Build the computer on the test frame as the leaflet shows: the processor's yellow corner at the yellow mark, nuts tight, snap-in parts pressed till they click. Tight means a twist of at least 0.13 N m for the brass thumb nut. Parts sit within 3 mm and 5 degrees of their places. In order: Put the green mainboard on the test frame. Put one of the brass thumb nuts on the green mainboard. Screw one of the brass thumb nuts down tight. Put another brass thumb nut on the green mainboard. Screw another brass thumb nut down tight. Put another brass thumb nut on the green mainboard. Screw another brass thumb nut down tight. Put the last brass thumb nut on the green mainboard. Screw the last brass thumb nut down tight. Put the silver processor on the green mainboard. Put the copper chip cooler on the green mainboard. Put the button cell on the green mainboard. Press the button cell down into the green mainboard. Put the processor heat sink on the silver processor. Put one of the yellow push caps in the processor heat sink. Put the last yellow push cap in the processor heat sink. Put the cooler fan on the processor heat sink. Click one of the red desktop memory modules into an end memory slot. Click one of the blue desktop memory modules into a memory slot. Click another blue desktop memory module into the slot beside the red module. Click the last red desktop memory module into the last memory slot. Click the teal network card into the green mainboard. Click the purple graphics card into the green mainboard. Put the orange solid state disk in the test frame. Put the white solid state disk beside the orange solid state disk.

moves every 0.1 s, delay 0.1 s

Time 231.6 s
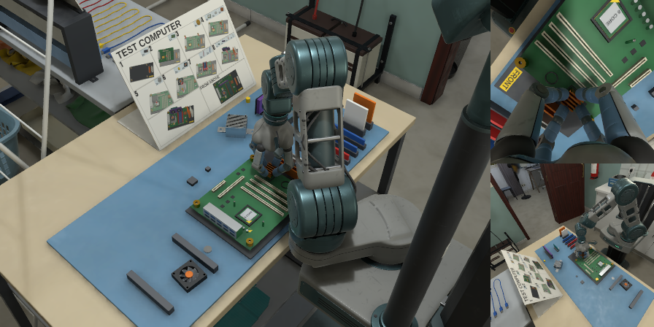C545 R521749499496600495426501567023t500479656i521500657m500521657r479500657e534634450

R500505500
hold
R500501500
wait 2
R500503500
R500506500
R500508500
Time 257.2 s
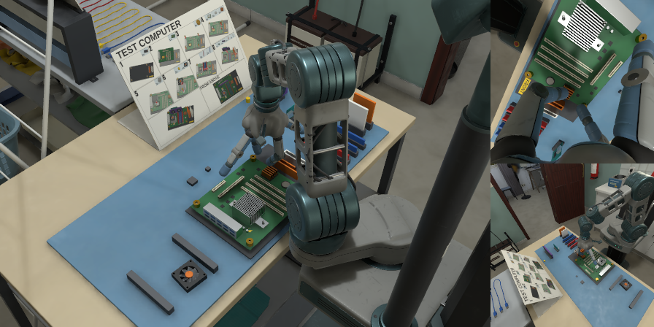C545 R517733497500600499442501582028t500477657i624500638m500524657r376500638e534629436

R519504559501512500500t500504499i499500501m500494498r501500501e499516545
R518503558501512499500t500505498i496500503m500492497r504500503
R518504558501511499500t500506497i493500506m500491496r507500506
R518504558501511500500t500498502i502500498m500503503r498500498
R518503558501511500500t500497502i503500497m500504502r496500497
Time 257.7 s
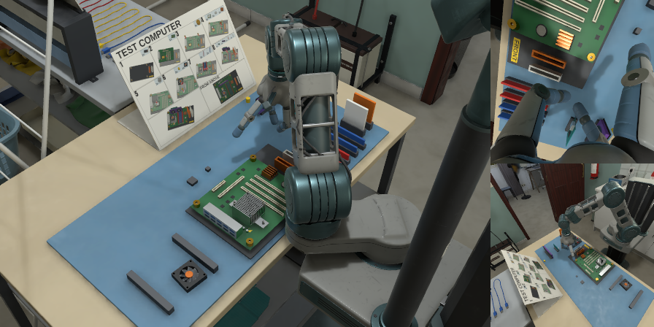C545 R527735529502600499461502592011t500484654i619500643m500514653r381500643e534637463

R518503558501511500500t500496503i505500496m500506504r495500495
R518504559501511499500t500501500i501500499m500499500r499500499
R518504559502511499500t500499501i501500499m500502501r499500499
R518504558502511500500i501500499e510528546
R518505558501511500500m500502501
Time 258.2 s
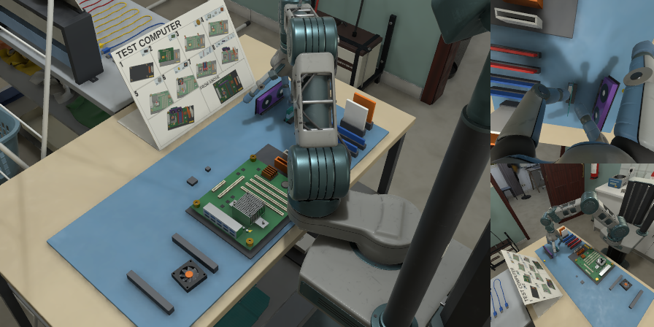C545 R537737560503600499480501598020t500480657i623500639m500519657r377500639e538648490

R518506558501511500500
R518509558502511500500
R518511556502511500500
R515517549501509500500
R512523541501507500500
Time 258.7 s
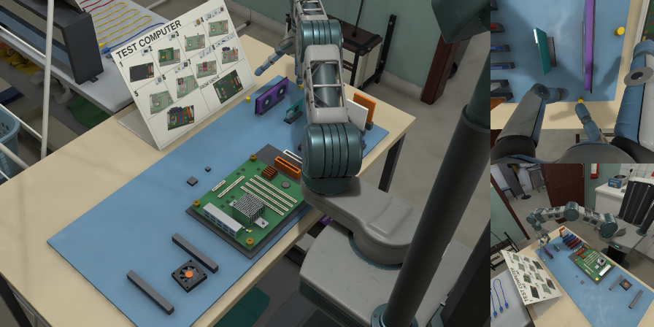C545 R547742590503600499501501600022t500480658i624500638m500521657r376500638e546665517

R507524524502504500500
R502520509502502500500
R498511502
hold
hold
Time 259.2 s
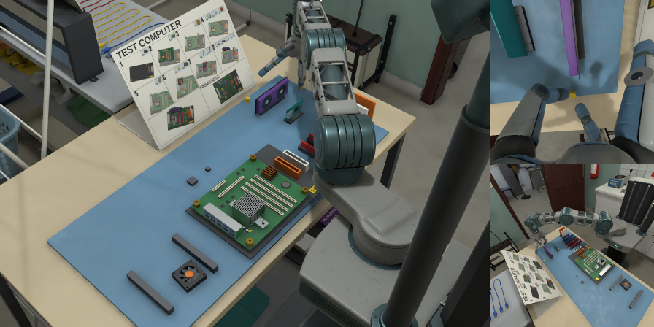C545 R550751599504600500507500600022t500479658i624500638m500521658r376500638e551677528

hold
hold
hold
R500506500
R500512500
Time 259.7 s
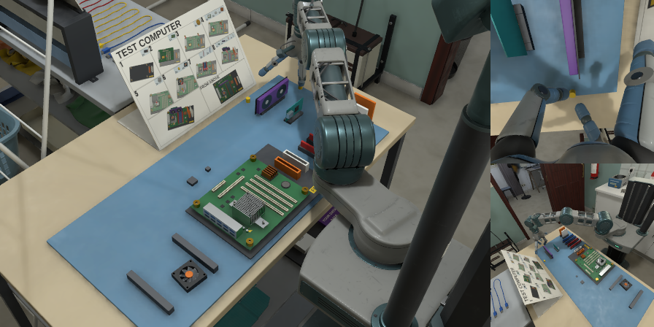C545 R550751599503600500507500600022t500479658i624500638m500521658r376500638e551677528

R500515500
R500512500
R500507500
hold
hold
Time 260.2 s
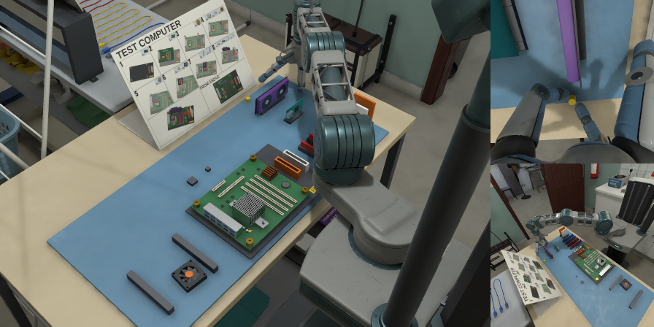C545 R550757599504600500507500600022t500479658i624500638m500521658r376500638e551680528

R500500500t500505500m500495500
hold
Rt500506500m500495500
Rt500506500m500495500
Rt500506500m500495500
Rt500503498i499500501m500494497
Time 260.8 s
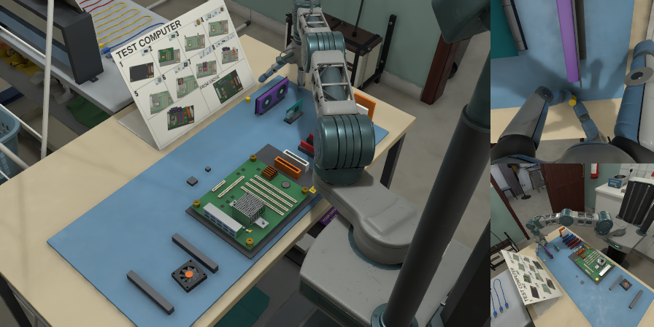C545 R550757599503600500507500600011t500486658i624500638m500516658r376500638e551680528

Rt500508494i495500505m500486491r504500504
Rt500513491i493500506m500478486r507500506
Rt500514491i493500506m500478486
Rt500514492i493500505m500479487r507500505
Ri493500505r507500505
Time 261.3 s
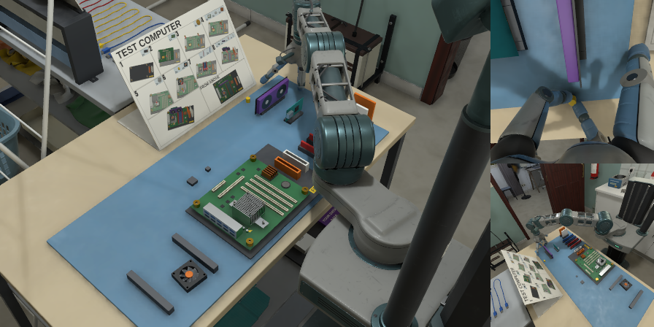C545 R550757599503600500507500600008t500487657i618500643m500514657r382500643e551680528

Rt500513493i493500505r507500505
Ri493500505r507500505
R500498500i493500505r507500505
R499491499i493500504r507500504
R498482496m500478487r506500503e496492495
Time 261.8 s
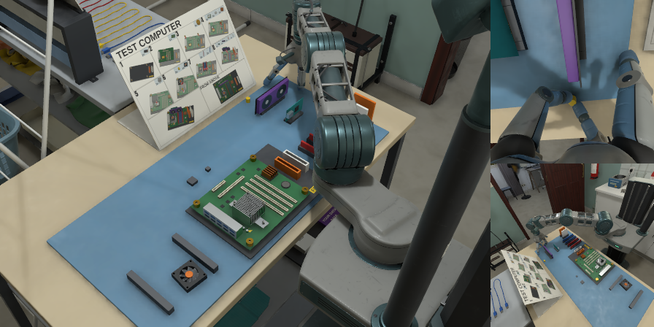C545 R550757599503600500507500600008t500487656i608500651m500514657r392500650e551680528

R493474484500502500500
R488471470500504500500i496500502r505500502
R481474454500506500500i495500502r505500503
R478480446499507499500
R477486442499507499500
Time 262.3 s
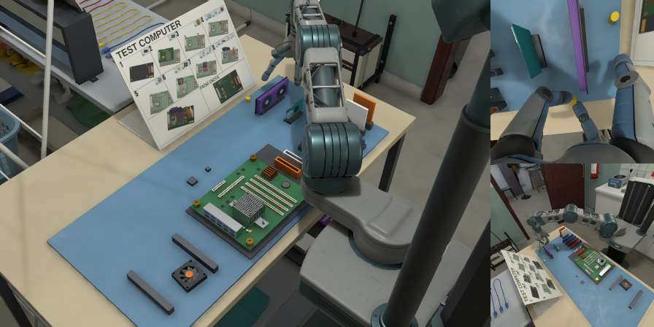C545 R545745587503600501512499599008t500487656i601500654m500514657r400500655e545667516

R477490441499507500500
R477493440499508500500e484474448
R476494440499508499500e484478448
R476495440499508499500i499500501r499500499e486480449
R476495440499508500500
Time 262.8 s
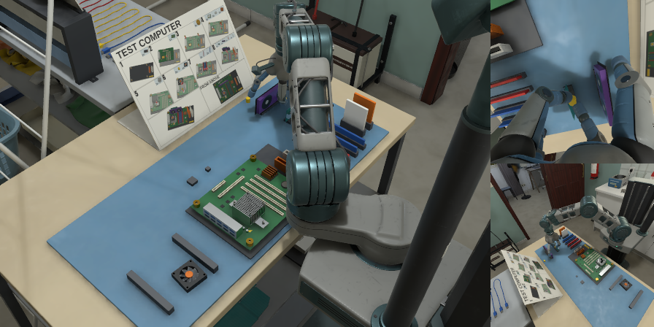C545 R532740556503600500525499597008t500487656i598500655m500514657r402500656e535651488

R476496440499507500500
R476496441499507500500r501500500
R476496441499508500500
R476496441499508500500
R476496441499507500500
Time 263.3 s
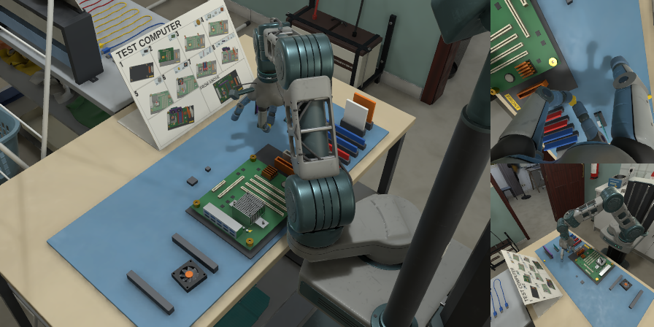C545 R519737525503600500539499592008t500487656i597500656m500514657r402500656e531640461

R476495441499507500500
R477495441499507499500
R477496441499507499500
R476499441499507500500
R477502444499507500500
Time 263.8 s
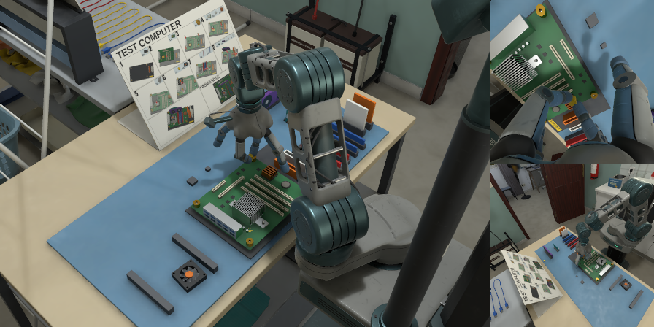C545 R506735493503600500551499586008t500487656i597500656m500514657r403500656e530633437

R481511454499506500500e501500476
R487519467499504500500e498505488
R493522483
R498519495
R500512500
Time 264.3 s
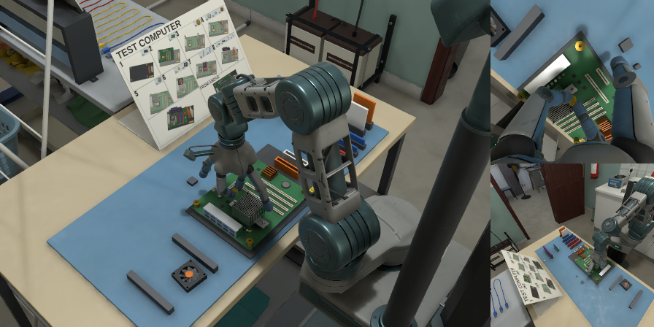C545 R498742472503600499558499581008t500487656i597500656m500514657r403500656e530633426

hold
hold
hold
R500503500501501500500e496496504
R500507499502501500500
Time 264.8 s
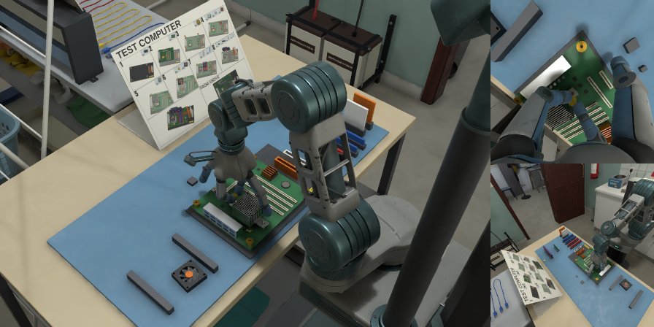C545 R498745472503600499559499581008t500487656i597500656m500514657r403500656e529634428

R500508499
R500507499t500512494m500477486
hold
hold
hold
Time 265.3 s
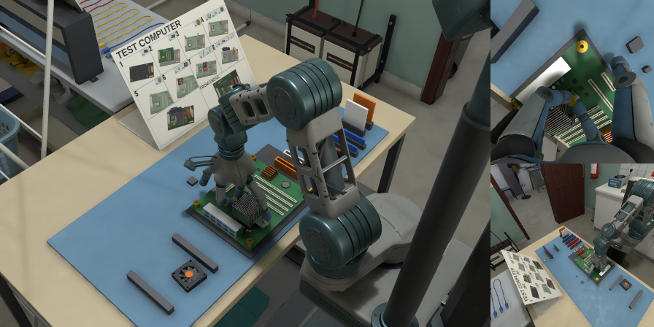C545 R498748471503600500559498581008t500487657i597500656m500514657r403500656e527633429

R500503500
R500506500
R500507500
R500506500
R500505500
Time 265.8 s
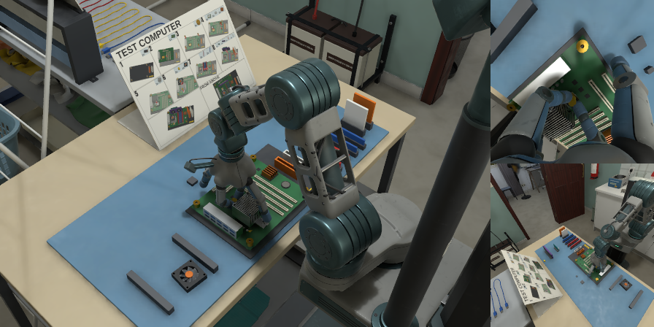C545 R498750471503600500559498581008t500487657i597500656m500513657r403500656e527634430

hold
R500499500
R500496500
R500496500
hold
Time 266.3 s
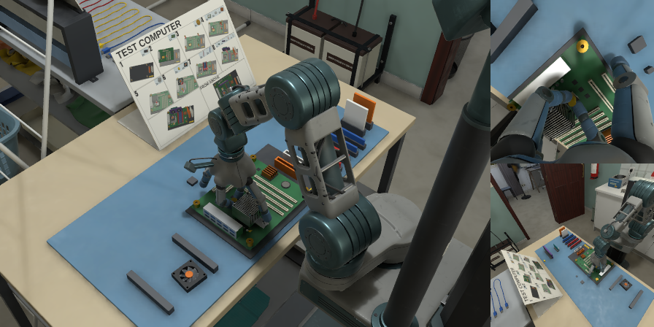C545 R498749471503600500559498581008t500486657i597500656m500513656r402500655e527634430

hold
hold
R500503500t500514492m500479487
R500505500
R500507500
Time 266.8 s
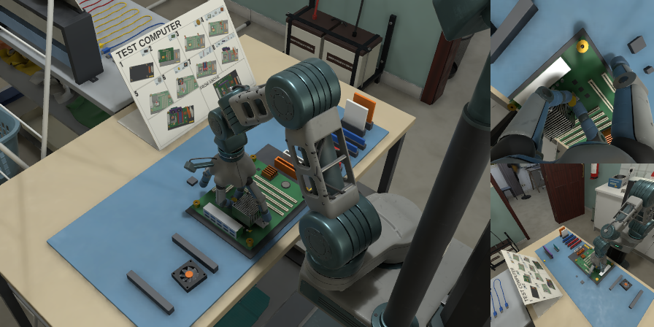C545 R498750471503600500559498581007t500487657i597500656m500513656r402500655e527634430

R500506500
R500506500
R500504500
R500499500
R500494499
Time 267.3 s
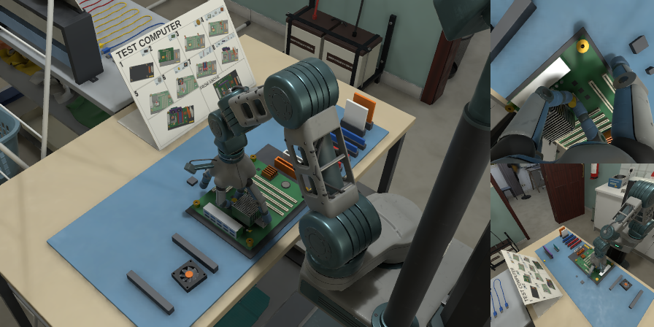C545 R498750472503600500559498581007t500487656i597500656m500513656r402500655e526634431

R500494499
R500495500
hold
hold
Rt500510495m500483490
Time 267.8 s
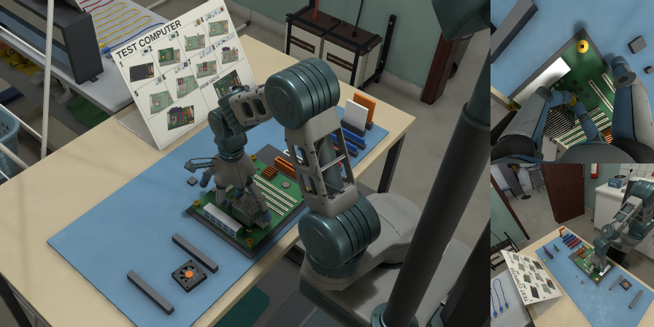C545 R498749471503600500559498581008t500487657i597500656m500514657r402500655e527634430

Rt500503498m500494497
Rt500499500m500501500
Rt500497500m500503500
Rt500497500m500503500
hold
Rt500498500i509500495m500502500r491500496
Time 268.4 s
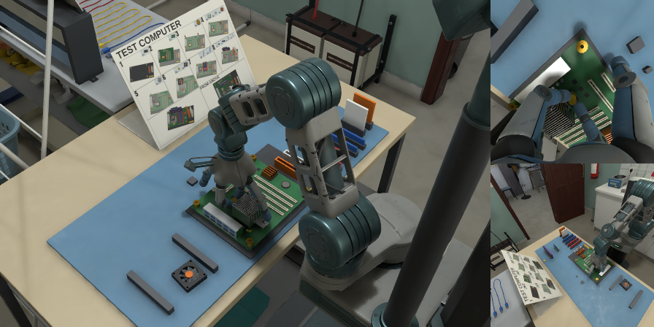C545 R498749471503600500559498581015t500483657i597500656m500517657r402500655e527633430

Rt500498500i515500491r485500492
R500499500i515500491r485500491
R500491500i514500490m500501500r486500490
R500482500i512500492r488500490
R501473500i509500493r490500492
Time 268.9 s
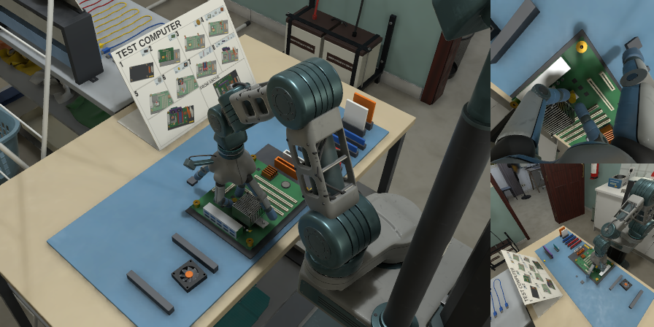C545 R497746471503600500559498581019t500481657i615500645m500519657r384500645e528633429

R501467504500501499500t500498500i507500494m500501500
R502471520500506499500t500498501
R503479538500512500500m500501500
R504490553500517501500
R505497560500519501500
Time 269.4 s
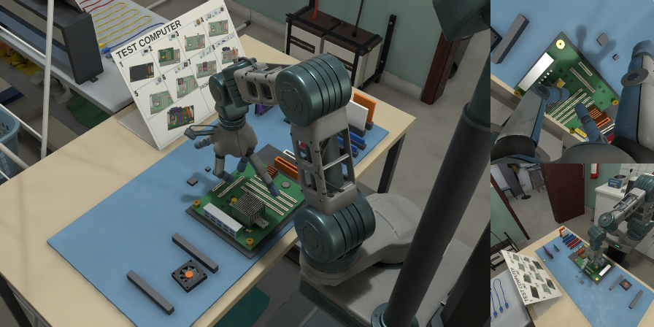C545 R499732482503600500568497573022t500479658i624500639m500520657r376500638e530630428

R505502562500520500500
R505503562501520500500e489516547
R506504562501520501500e493518545
R506504561501520501500
R506504562501520501500
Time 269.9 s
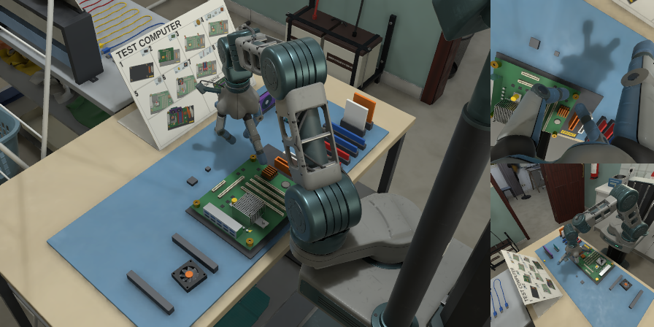C545 R501733515503600499590498543022t500479658i624500638m500520657r376500638e525637452

R505504562502520501500
R506504562502520501500
R506504561501520501500
R505506562501520502500
R505508562501519502500
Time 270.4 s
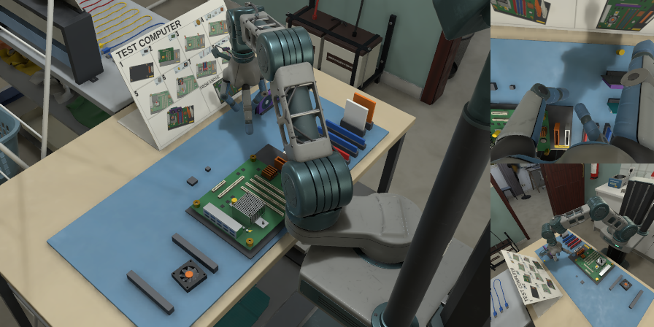C545 R505735548502600499600498507022t500479658i624500638m500520657r376500638e523648480

R506511561501519501500
R505515559501519501500
R504522550501516501500
R503527539501512501500
R501526522502507501500
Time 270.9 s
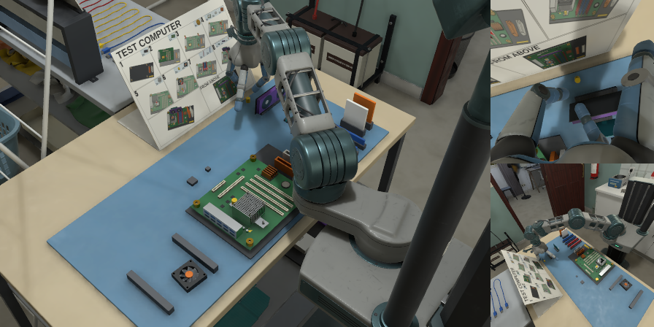C545 R508744578501600499596499474022t500479658i624500638m500520657r376500638e527666508

R499522508e500515506
R498512500e498508500
R499504500
hold
R500500500500500500500
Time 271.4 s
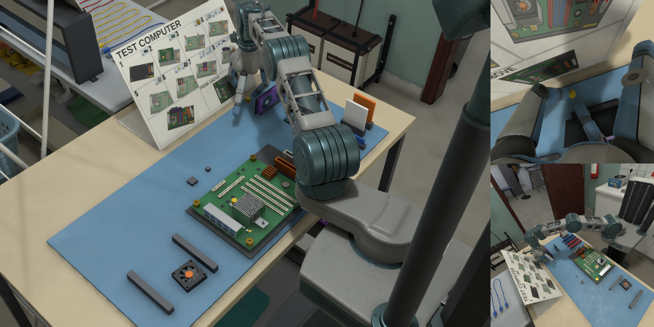C545 R508751582500600500595500470022t500479658i624500638m500520657r376500638e528674513

hold
hold
R500506500
R500512500
R500514500
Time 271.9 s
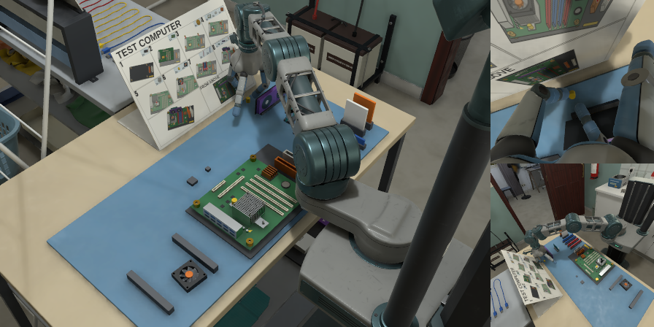C545 R508753582500600500595500470022t500479658i624500638m500520657r376500638e528674514

R500512500
R500507500
hold
hold
Rt500506500m500495500
hold
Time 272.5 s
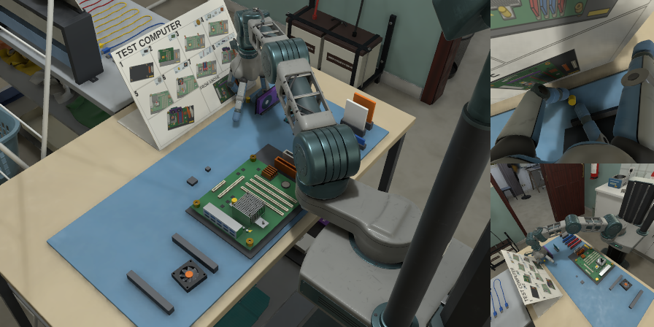C545 R508757582500600500595500470022t500479658i624500638m500520657r376500638e527676514

Rt500506499m500495500
Rt500506499m500495500
Rt500502500m500499500
Rt500505497i499500501m500491495r501500501
Rt500510494i496500504m500482490r504500504
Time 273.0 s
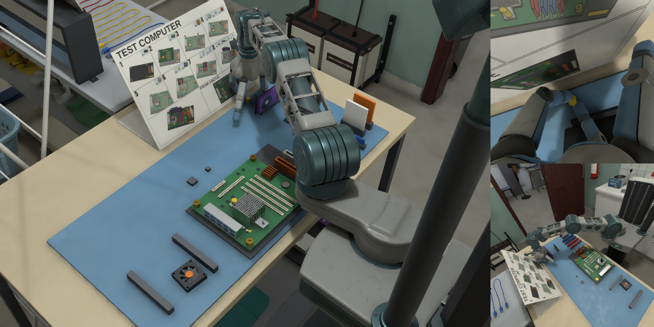C545 R508757582500600500595500470011t500486658i624500638m500516658r376500638e527676514

Rt500514491i493500506m500477486r507500506
Ri493500506r507500506
Ri493500505r507500505
Rt500513493i493500505r507500505
Ri493500505r507500505
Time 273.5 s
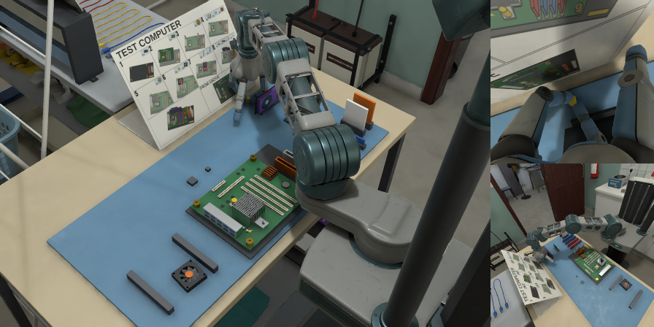C545 R508757582500600500595500470008t500488656i616500645m500514657r384500645e527676514

Ri493500505r507500505
R500499500i493500505r507500505
R500491500
R500481499
R501469490500497500500i501500499r499500499
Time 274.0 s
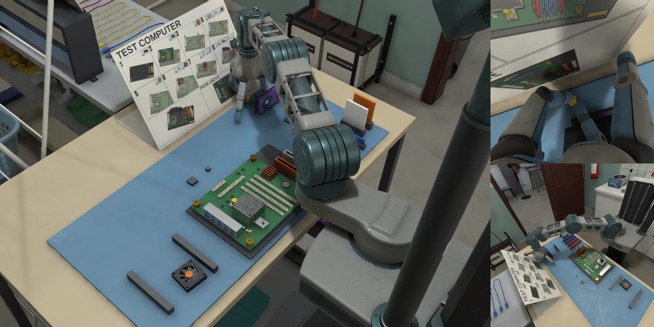C545 R508756582500600500595500470008t500488656i606500652m500514657r394500652e527676514

R501461478500494500500
R502462462500489500500
R503468449499485500500i498500501m500478486r502500501e497461451
R504474441499482500500i496500502r504500502
R504479439499481499500
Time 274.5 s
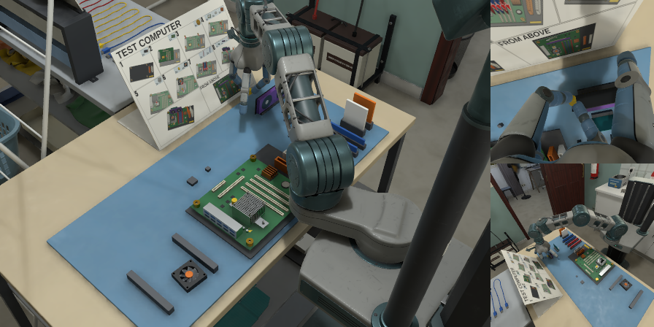C545 R508738567499600501599501484008t500488656i606500652m500514657r394500652e527659498

R504483438499481499500i496500502r504500502
R504486437499481499500i496500502r504500502
R504487436499481499500
R504488436499481499500
R504490437499481499500i497500501r503500501
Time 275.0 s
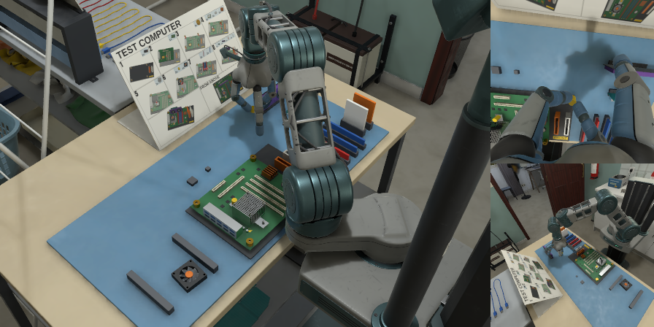C545 R510729534499600501598501519007t500487656i601500655m500514657r400500655e528641468

R505491436499481499500
R504491436499481499500
R504491436499481499500
R504491436499480499500
R505492436499480500500
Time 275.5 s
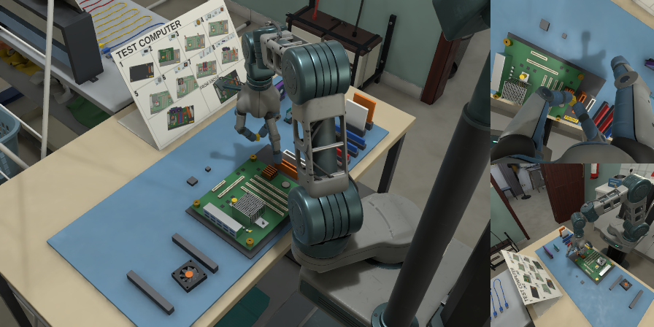C545 R512724501500600501586500552007t500487656i597500656m500514657r403500656e534630437

R505492436499481500500
R504493437499481499500
R504497439499481499500
R504503444498483499500
R503514460498488499500
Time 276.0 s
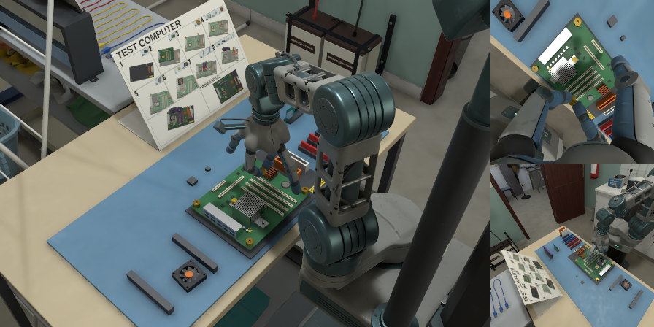C545 R515721468499600501562499578007t500487656i597500656m500514657r403500656e545625408

R501524478499494499500
R500529492
R500529497499499500500
R500529499
R500528500t500512494m500478486e493504517
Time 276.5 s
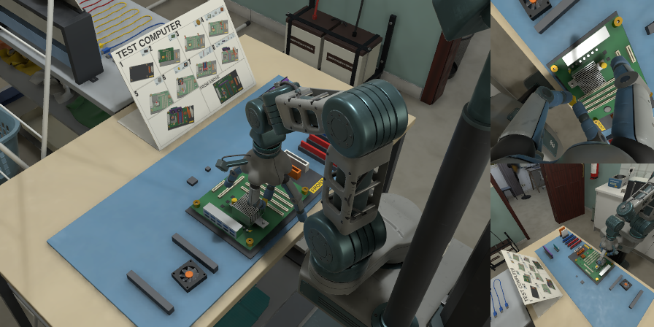C545 R515732456500600500553500585007t500487656i597500656m500514657r403500656e546625406

R500525501
R501521500
R500512500
R500504500
hold
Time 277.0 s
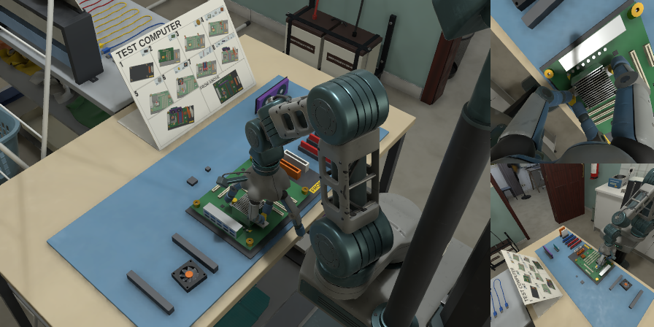C545 R515744456500600499553500585008t500487657i597500656m500513656r403500656e542627414

hold
hold
hold
R500503499502500500500
R500506499503500499500
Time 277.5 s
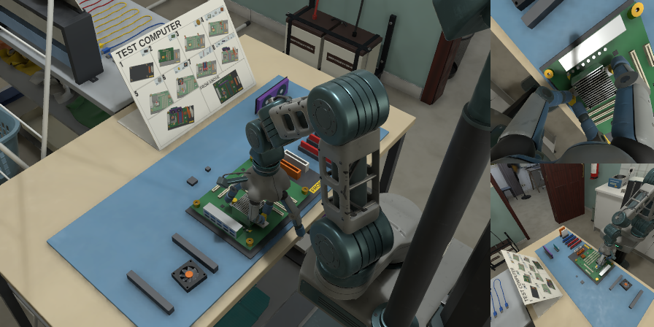C545 R515744456500600500553500585008t500487657i597500656m500513656r403500656e542627414

R500507500
R499506500
R500504500e501503501
hold
Rt500514492m500479487
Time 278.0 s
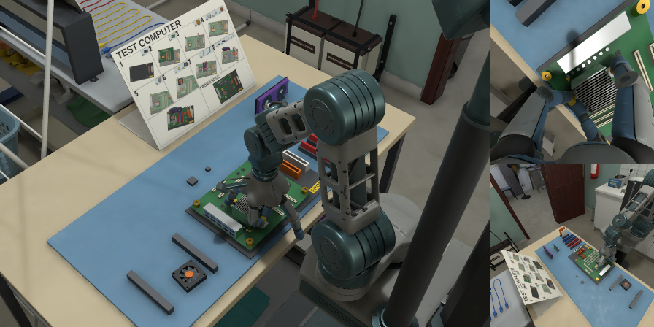C545 R515747456501600502553498585008t500487657i597500656m500513656r403500656e541628415

hold
R500501500
R500503500
R500506500
R500507500
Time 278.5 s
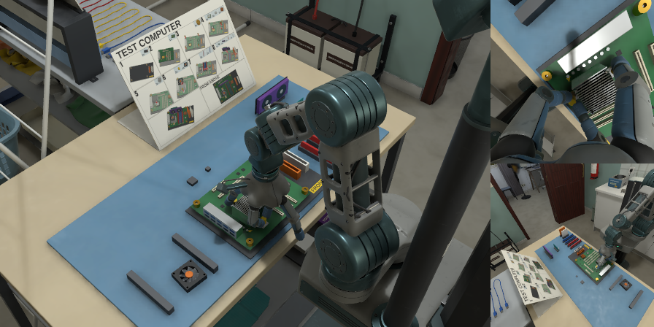C545 R515748456501600502553498585007t500487657i597500656m500513656r403500656e541629415

R500506500
R500505500
hold
R500499500
R500495500
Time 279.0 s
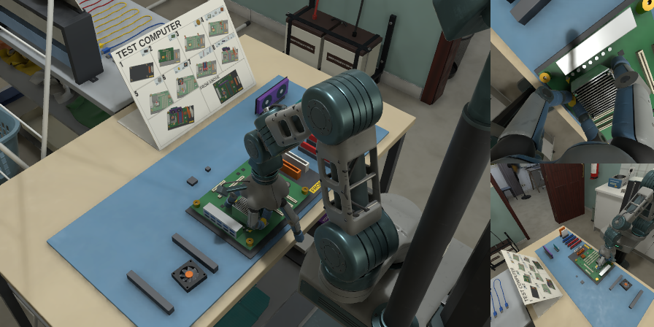C545 R515750456501600502553498585007t500487657i597500656m500513656r403500656e540629416

R500496500
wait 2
Rt500507497m500489494
Rt500499500m500500499
Rt500498500m500502500
Rt500497500m500503500
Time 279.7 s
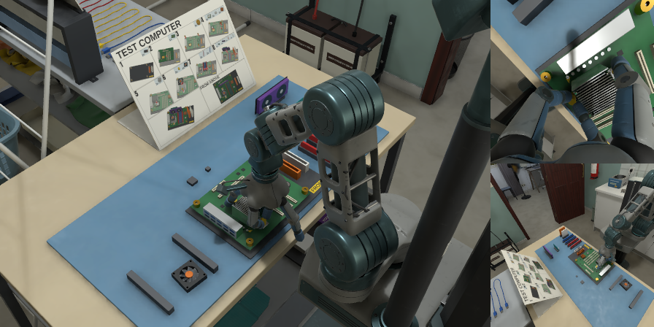C545 R515749456501600502552498585010t500486657i597500656m500515657r403500656e541629415

hold
Rt500498500i502500499r498500499
Rt500498500i513500493m500502500r487500493
Rt500498500i515500491r485500491
R500495500i515500491r485500491
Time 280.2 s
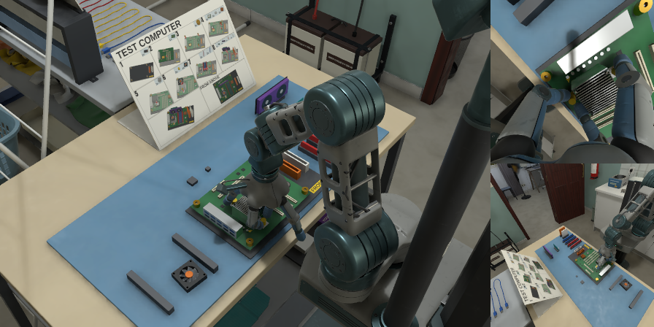C545 R515748456501600502553498585017t500482657i604500652m500518657r396500652e541629415

R500487500i513500491m500501501r487500491
R500477500i510500492r490500492
R500469500i508500493r492500493
R500464500i506500495r494500495
R500463500
